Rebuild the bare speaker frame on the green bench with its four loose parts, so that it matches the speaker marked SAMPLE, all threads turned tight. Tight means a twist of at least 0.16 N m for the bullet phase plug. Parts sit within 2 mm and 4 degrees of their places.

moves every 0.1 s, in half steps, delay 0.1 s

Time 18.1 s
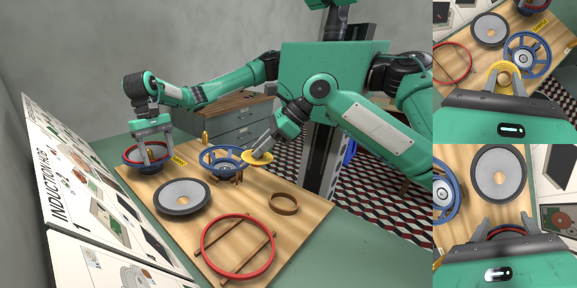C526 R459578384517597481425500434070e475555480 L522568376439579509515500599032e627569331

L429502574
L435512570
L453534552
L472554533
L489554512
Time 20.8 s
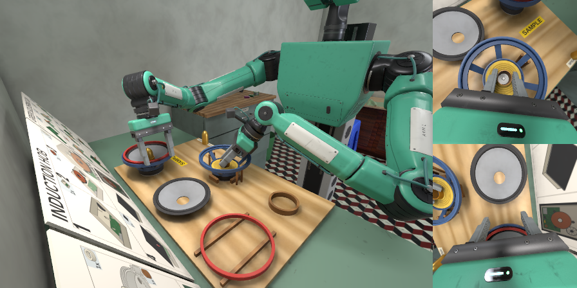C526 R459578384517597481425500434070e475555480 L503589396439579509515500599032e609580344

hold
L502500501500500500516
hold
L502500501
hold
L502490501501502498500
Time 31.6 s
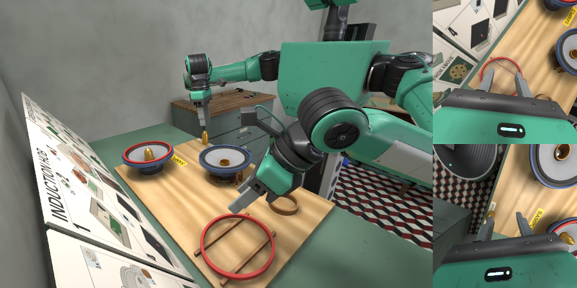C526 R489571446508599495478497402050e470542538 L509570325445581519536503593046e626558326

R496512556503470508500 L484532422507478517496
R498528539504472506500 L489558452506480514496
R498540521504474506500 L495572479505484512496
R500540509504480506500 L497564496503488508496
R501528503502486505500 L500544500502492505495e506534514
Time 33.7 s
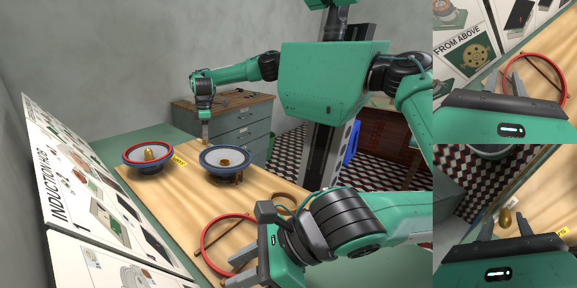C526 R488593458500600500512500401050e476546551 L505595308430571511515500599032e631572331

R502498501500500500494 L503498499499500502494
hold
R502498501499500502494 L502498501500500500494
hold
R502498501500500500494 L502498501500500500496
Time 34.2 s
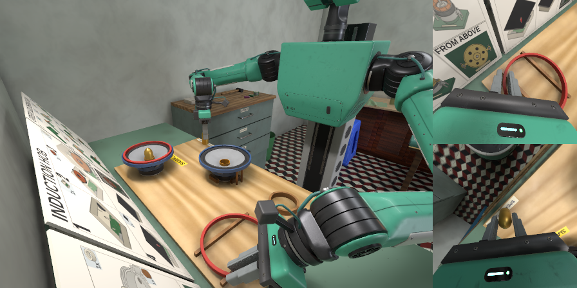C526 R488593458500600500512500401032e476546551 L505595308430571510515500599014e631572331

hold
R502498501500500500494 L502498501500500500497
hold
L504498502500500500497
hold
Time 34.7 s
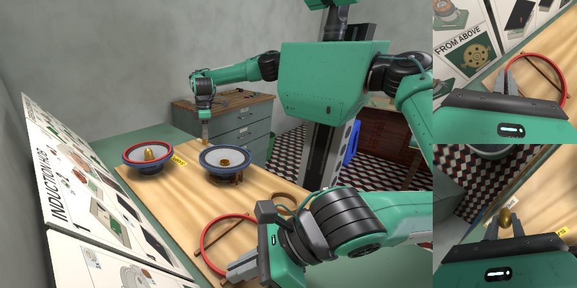C526 R488593458500600500512500401028e476546551 L505595308430571510515500599005e631572331

R502496501 L502496501
R502492501500498500500 L502482501500500500504
R502484501500494500500 L502462501
R504474502500490500500 L502436501
R503464499500488500500 L503416504
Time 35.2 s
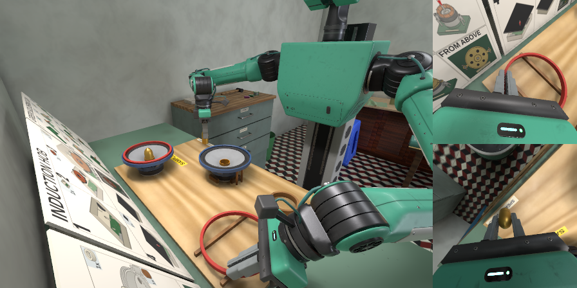C526 R488591458500600500514500401028e476546551 L505592308430571510515500599005e631571331

R503454499500484500500 L503408517
R502446501500482500500 L500412536
R502440501500480500500 L498440566
R503440499500478500500 L497468590
R503440499500478500500 L496490601
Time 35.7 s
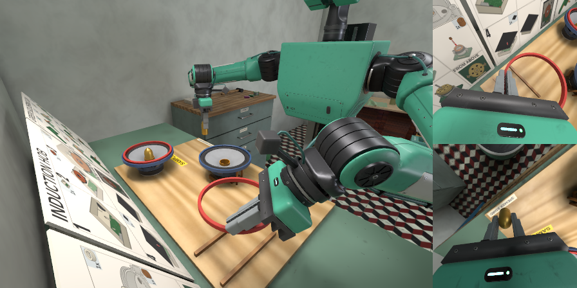C526 R488579458500600500529500404028e474542549 L505571316430571510514501599005e630563327

R504442497500478500500 L495496603
R507454486500478500500e487484473 L495500603
R511468474500478500500e484480461 L495498603
R516482461500478500500e483480451 L495500603
R518494451499478502500e483480446 L496498604e468522519
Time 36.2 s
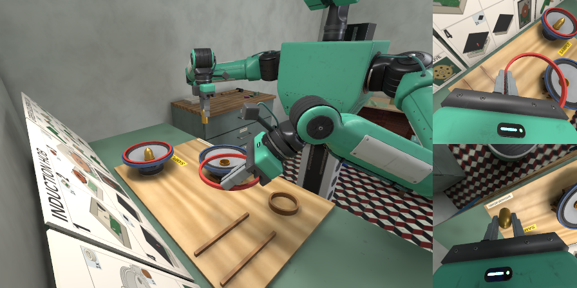C526 R489566455500600500548500412028e471537543 L503570343430571510514501599005e627567330

R520498447499478502500e483482442 L496498604
R518498451500480500500e485490445 L496498601
R515496458500482500500e489496452 L496500592
R514498464498486499500e492492462 L498506580
R511498474497490501500e495486475 L499516551
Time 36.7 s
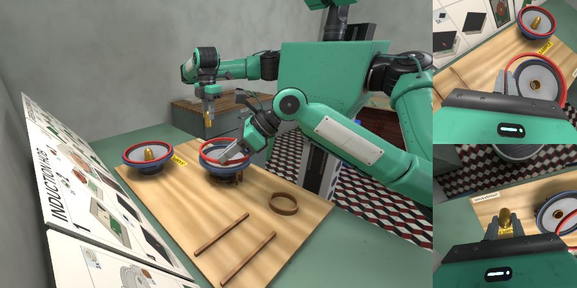C526 R493566443500600500564500423028e467533529 L501570370430571510514501599005e618572335

R509496482499492502500e496486482 L501522525
Re498494486 L503516508
hold
R502498501
hold
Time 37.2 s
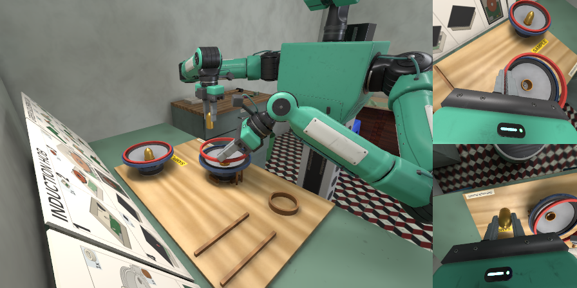C526 R494566438500600500569500427028e466531525 L501574377430571510515500599005e616575337

L502500501
L502510501502500501500
L504522502
L504522502
L504518502
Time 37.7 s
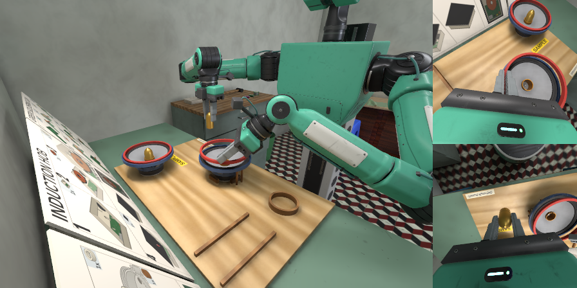C526 R494566438500600500569500427028e466531525 L501577377430571511515500599005e617576338

L503514499
L503512499500500500517
L502506501
L502502501
hold
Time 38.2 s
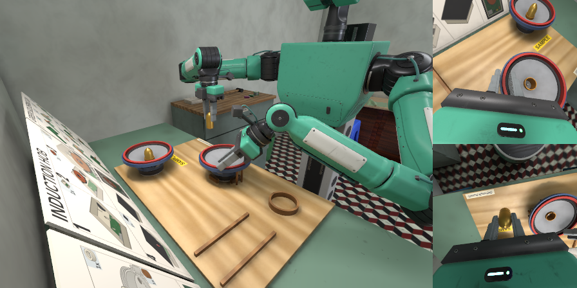C526 R494566438500600500568500427028e466531525 L501581378430571511515500599022e618578338

R504498497 L503496499
R506498488500496500500 L503480499
R511498474500490500500 L505462498499500502519
R517496453500482500500 L522446489
R525496434500476500500 L544438475500500500500
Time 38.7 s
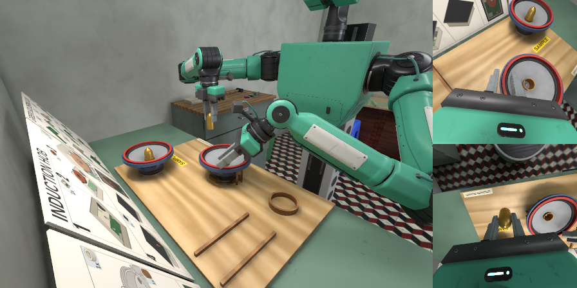C526 R495566436500600500571500430028e466531522 L501577377430570510515500599036e617576338

R529496416499472502500e499494410 L568452459
R533498409499468502500e502470404 L585472449
R534496407499466502500e507468403 L594482445e598486471
R531498408498466499500e514484402 L595486445
R528500413498468499500e519496411 L590482447
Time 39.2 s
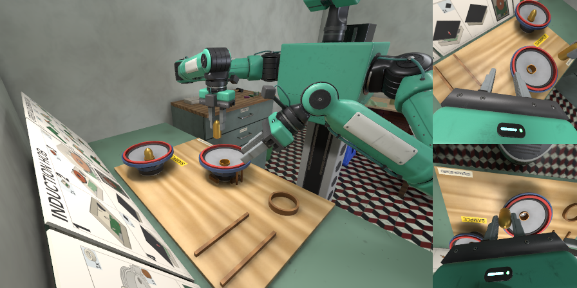C526 R502566414500600501587500451028e466527498 L519567366430570510515500599041e634571330

R526510428497472501500 L582488454
R518526451497476501500 L564486463
R510546476499478502500 L543494477
R502544492500484500500 L519494489
R500534500498490499500
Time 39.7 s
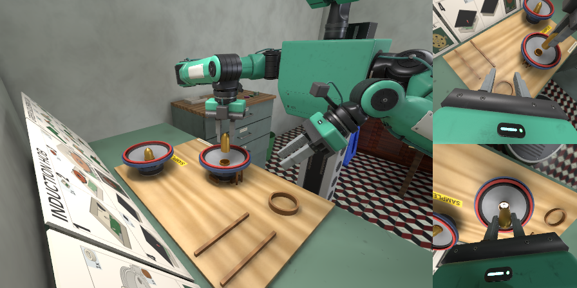C526 R508571397500600500597500475028e470529482 L538563354429570511515500599041e658564327

R499518502
hold
hold
hold
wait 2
L498498504
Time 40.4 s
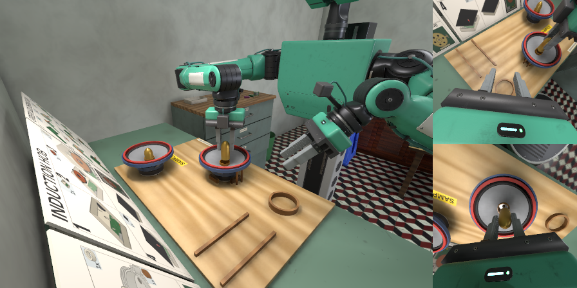C526 R508576396500600500598500479028e470531482 L538563354430570511515500599041e659564327

hold
hold
hold
R501506507502500501500
R499514511504500502500
R497522510
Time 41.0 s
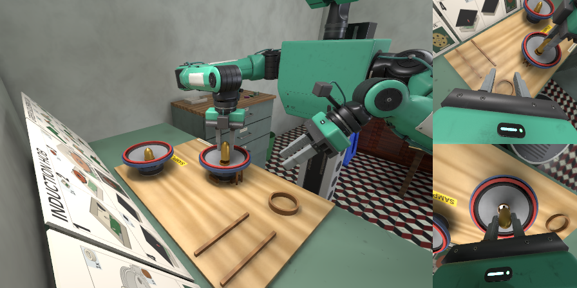C526 R508577397500600501598500479028e470532482 L538563354430570511515500599041e658564327

R499524506
R501524503
R501522503
R501518503
R501512503
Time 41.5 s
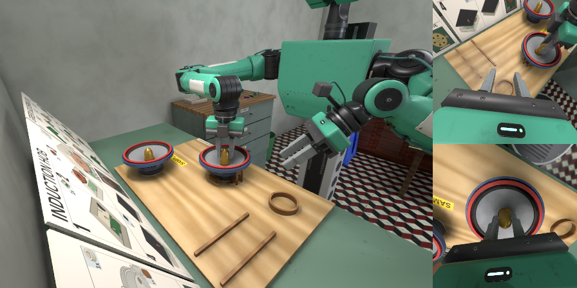C526 R508584398500600501598501479028e470535483 L538563354430570511515500599041e658564327

R501506503
hold
hold
R500500504502544501500
R500500504502588501500
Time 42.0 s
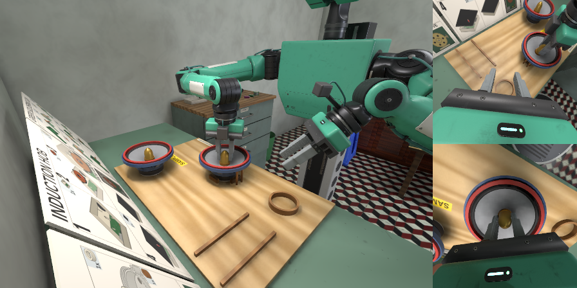C526 R508585398500600501597501476028e470536483 L538563354430570511515500599041e658564327

R500500504502604501500
R500500504502606501500
R500500504501606503500
R500500504501608503500
R499500506502608501500
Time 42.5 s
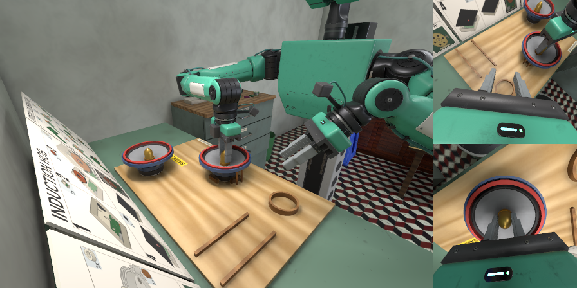C526 R508585397500600501535501406028e470538483 L538563354430570511515500599041e658564327

R499500506502606501500
R499502506502606501500
R499502506502606501500
R500502509504606502500
R500502509504608502500
